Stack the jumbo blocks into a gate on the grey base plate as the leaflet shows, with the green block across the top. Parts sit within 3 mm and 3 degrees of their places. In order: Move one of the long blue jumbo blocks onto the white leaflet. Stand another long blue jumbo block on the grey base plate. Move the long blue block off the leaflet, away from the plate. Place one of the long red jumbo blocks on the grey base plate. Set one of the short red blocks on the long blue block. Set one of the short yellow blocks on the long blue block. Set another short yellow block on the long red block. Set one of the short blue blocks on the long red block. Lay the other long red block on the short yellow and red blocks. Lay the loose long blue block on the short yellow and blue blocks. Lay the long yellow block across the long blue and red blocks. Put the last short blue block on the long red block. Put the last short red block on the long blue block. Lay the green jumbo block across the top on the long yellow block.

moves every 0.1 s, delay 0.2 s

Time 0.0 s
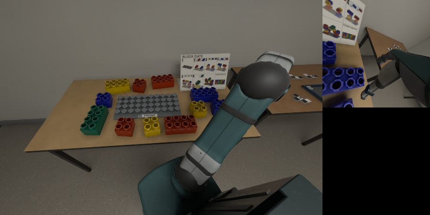C549 R634618386500600500570500571096t515488623i521606624m504606625e556542302

hold
R500498500
R500493500e500493500
R500486500e500486500
R500480500e500480500
R500475500e499478499
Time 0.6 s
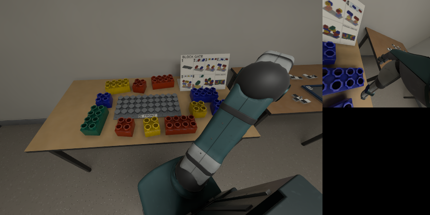C549 R634617386500600500570500571096t515488623i521606624m504606625e556543302

R500473500e499477499
R500476500e500478500
R500479500e500479500
R500479500e500479500
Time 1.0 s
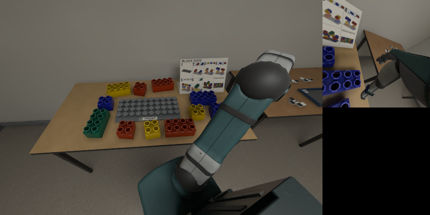C549 R634616386500600500570500571096t515488623i521606624m504606625e555543302

R500479500e500479500
R500479500e500479500
R500480500e500479500
R500480500e500479500
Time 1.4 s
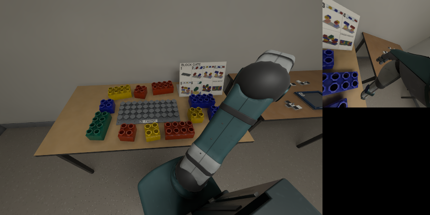C549 R634616386500600500570500571096t515488623i521606624m504606625e555542302

R500480500e500479500
R500479500e500479500
R500479500e500479500
R500481500e500479500
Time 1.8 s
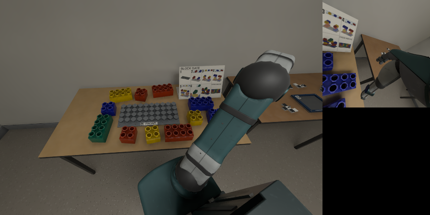C549 R634616386500600500570500571096t515488623i521606624m504606625e555543302

R500487500e501481501
R500494500
hold
hold
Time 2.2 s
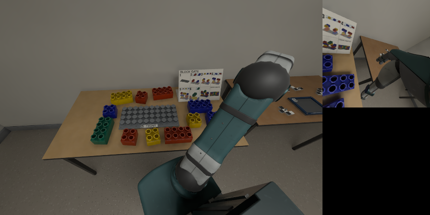C549 R634618386500600500570500571096t515488623i521606624m504606625e556543302

hold
hold
R504499493501503501500
R510501484501507503500
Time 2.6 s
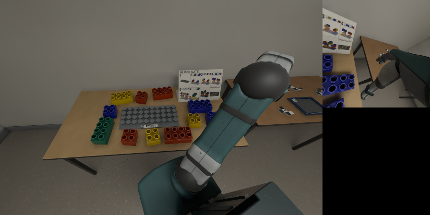C549 R634618386500600500570500571096t515488623i521606624m504606625e556542302

R515512476501511504500
R518526472502513505500
R521535469502515506500
R522538466502515506500
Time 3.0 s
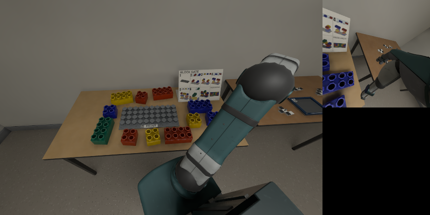C549 R638621379496600502578502563096t515488623i521606624m504606625e557542301

R523539464502516505500
R523540464503516505500
R523539464503516505500
R523539464502516505500
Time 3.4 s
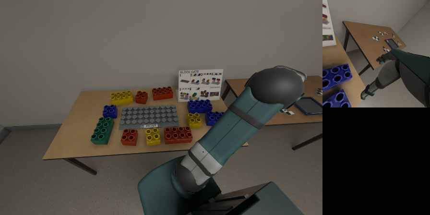C549 R646637365489599507590507544096t515488623i521606624m504606625e563544300

R523540464502516505500
R523540464503517505500
R523540463503517505500
R522539463503516504500
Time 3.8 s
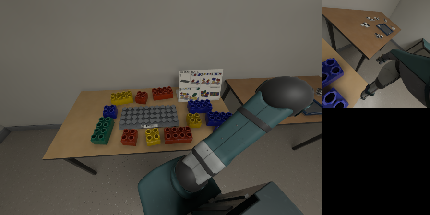C549 R655654351483598514597513522096t515488623i521606624m504606625e572549299

R520536466503515504500
R518532470502513503500
R514525476502510503500
R511518482501508502500
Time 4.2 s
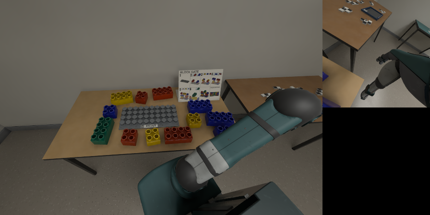C549 R664669338481595523598520500096t515488623i521606624m504606625e582556297

R506509490
R502503496
hold
hold
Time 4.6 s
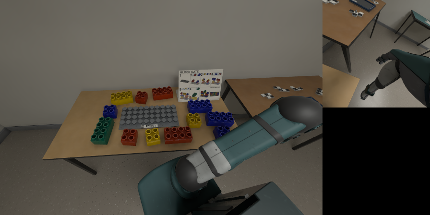C549 R667676332481595526597522491096t515488623i521606624m504606625e587561295

B501500500
B507500501
B519500503
B533500505
B546500507
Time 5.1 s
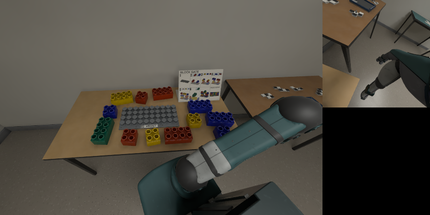C549 R667676332481595526597522492096t515488623i521606624m504606625e587561295

B555500509
B561501510
B564501511
B564501509
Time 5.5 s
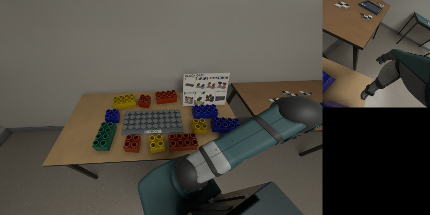C549 R667676332481595526597522492096t515488623i521606624m504606625e587561295

B559500508
B552500508
B542500507
B529500505
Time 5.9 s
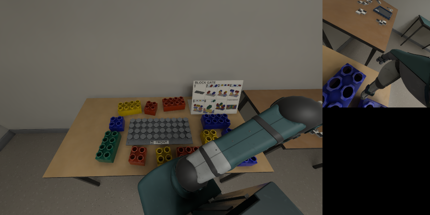C549 R668676332481595526597522492096t515488623i521606624m504606625e588561294

B514500502
hold
hold
hold
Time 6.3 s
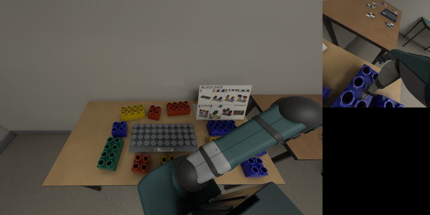C549 R668676331481595526597522492096t515488623i521606624m504606625e588561294

hold
hold
R499511500
R498523501
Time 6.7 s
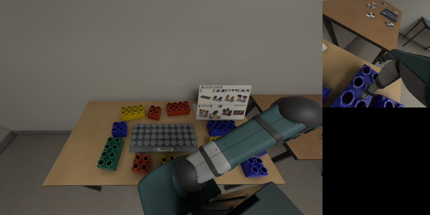C549 R668676332481595526597522492096t515488623i521606624m504606625e588561295

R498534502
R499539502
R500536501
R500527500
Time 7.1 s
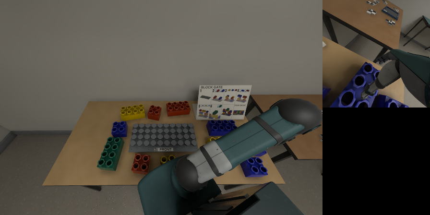C549 R667684332480595526597522492096t515488623i521606624m504606625e591566296

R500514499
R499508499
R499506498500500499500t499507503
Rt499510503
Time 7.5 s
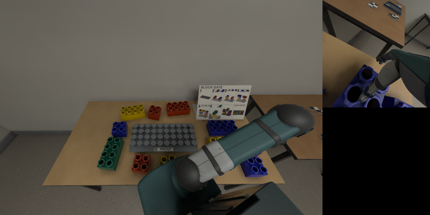C549 R667694333480594526597523492096t516482621i521606624m504606625e595573298

Rt499512504
R500503497t498513505
R501496497t498514505
R501487496t499515505
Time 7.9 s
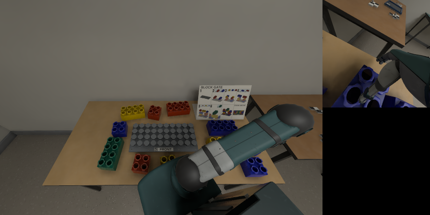C549 R667695333479594526597523492096t516481620i521606624m504606625e595573299

R502476496t499514504
R501468497t500503501
R500470498t501495499
R500478499t501492498
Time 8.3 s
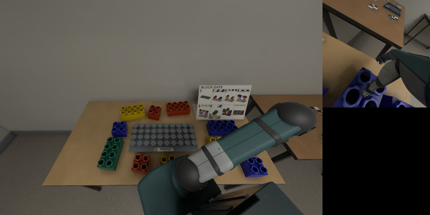C549 R667690333480595526597522492096t514495625i521606624m504606625e593569297

R500488500
R500495500
hold
hold
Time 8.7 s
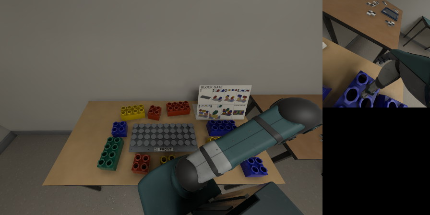C549 R667680332481595526597522492096t515489623i521606624m504606625e589563296

R504507498
R508516496
R507527496499500500500
R504533497
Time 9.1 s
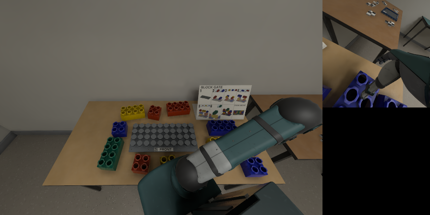C549 R667681332481595526597522492096t515488623i521606624m504606625e590564296

R501530499
R500523499
R500512499
hold
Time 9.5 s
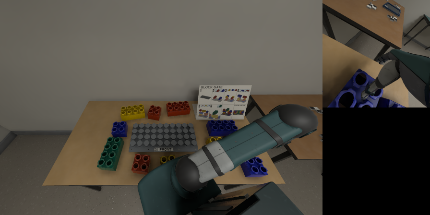C549 R669693331480595525597522492096t515488623i521606624m504606625e595572297

hold
R500500500
Rt500505501i500495501m500495500
hold
Rt500506501i500493501m500495500
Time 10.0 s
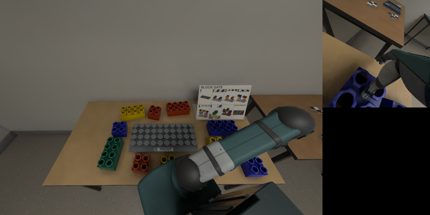C549 R669696331481595525597522492096t515488623i521606624m504606625e596574297

Rt500501501i500495500m500495500
Ri500495500m500495500
Ri500496500m500495500
Ri500496500m500495500
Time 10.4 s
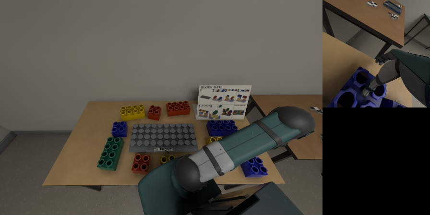C549 R669696331481595525597522492092t515492624i521598626m504601625e596574297

Ri500496500m500495500
Ri500496500m500495500
Ri500496500m500495500
Ri500496500m500495500
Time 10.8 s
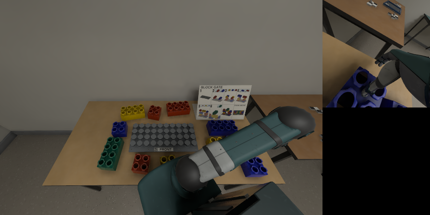C549 R669696331481595525597522492085t515492624i521592626m504593625e596574297

Ri500496500m500495500
Ri500496500m500495500
Ri500495500m500495500
Ri500495500m500495500
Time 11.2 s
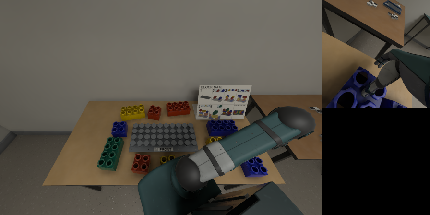C549 R669696331481595525597522492079t515492624i521587625m504587625e596574297

Ri500495500m500495500
Ri500495500m500495500
Ri500495500m500495500
Ri500495500m500495500
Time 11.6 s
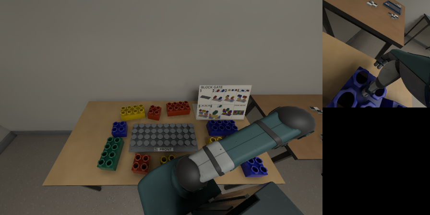C549 R669696331481595525597522492073t515492624i521581626m504581625e596574297

Ri500495500m500495500
Ri500495500m500495500
Ri500494500m500495500
Ri500494500m500495500
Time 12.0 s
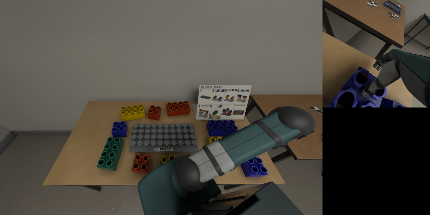C549 R669696331481595525597522492067t515492624i521574626m504574625e596574297

Ri500494500m500495500
Ri500494500m500495500
Ri500494500m500495500
Ri500494500m500495500
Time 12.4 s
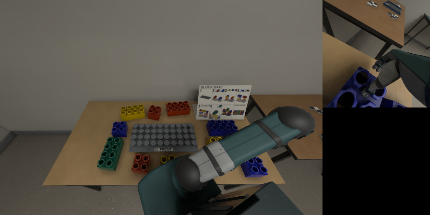C549 R669696331481595525597522492060t515492624i521567626m504568625e596574297

Ri500494500m500495500
Ri500494500m500495500
Ri500494500m500495500
Ri500493500m500495500
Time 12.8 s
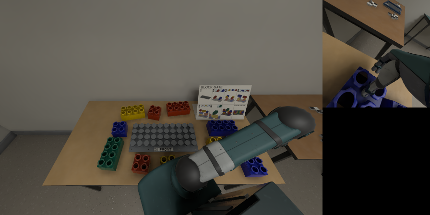C549 R669696331481595525597522492053t515492624i521559626m504562625e596574297

Rm500495500
Ri500496499m500495500
Rt500502501i500497499m500499500
Rt500507502i500496499m500499499
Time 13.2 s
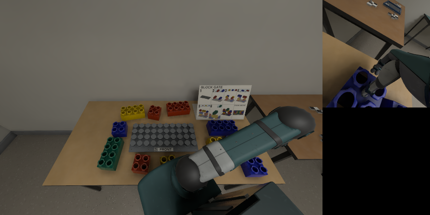C549 R669696331481595525597522492047t515492624i521552626m504555626e596574297

Rt500505500i500501500m500497500
Rt500499500i500499500m500499500
Rt500504501i500496498m500498499
Rt500513502i499492497m500496498
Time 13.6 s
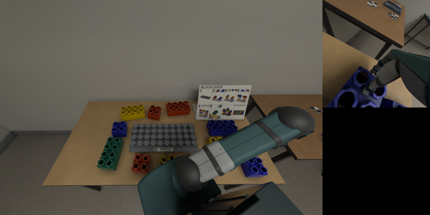C549 R669696331481595525597522492039t515496625i521549625m504552625e596574297

Rt500517502i499489495m500495497
R500498500m500496498
R499489502t499511501i498489495
R497478505500499500500t500511501
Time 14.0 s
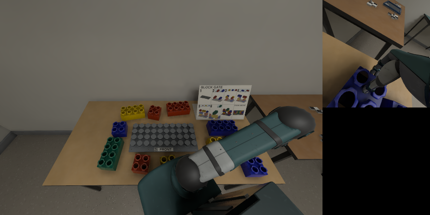C549 R669696331481595525597522492033t516500626i521547625m504549624e596574297

R493466510499497500500t502510501i498493497m500496498
R489459514499495501500t503509501i500496498m500495497
R486455520499494501500
R482455525499493501500
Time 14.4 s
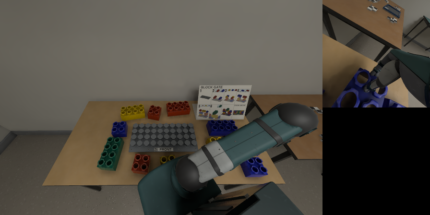C549 R668688332481595525597521493028t514503626i519543623m504550624e593569297

R479458530499491500500
R475462535498489500500t500509501
R473467539498488501500
R472470541498488501500
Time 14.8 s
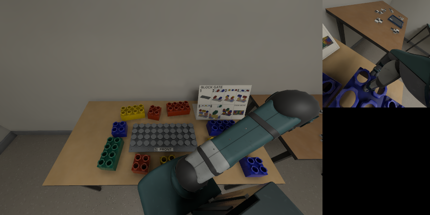C549 R661670341479595521598521503028t515503626i519543623m504549624e583557298

R471472542498488500500
R470472542499488500500
R470472542498488500500t499508500m501496498
R470472541498487500500
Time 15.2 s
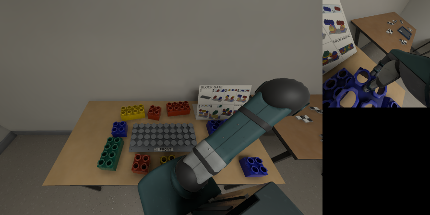C549 R650657357477596515596520520028t515502626i519543623m504549624e573551301

R470472541498487500500
R469472542498488500500
R469472542499488500500i501496499
R470471541499488500500
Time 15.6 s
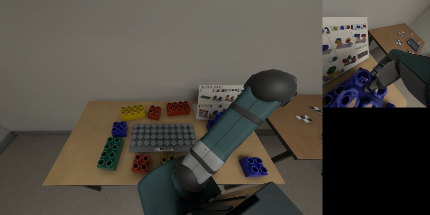C549 R639646373475597508591520537028t514503626i519543623m504549624e566548305

R470471541498488500500
R470472541498488500500t501509501m500494498
R469473541499488499500
R468474541499488499500i499498499
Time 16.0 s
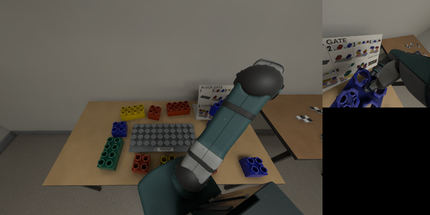C549 R627634389476597502583520552027t514503626i521542623m504549624e561547309

R467478542499488499500m501494497
R467484544498487499500
R466491545498487499500t500508500i500498499m501497498
R466496545499488499500i500499499
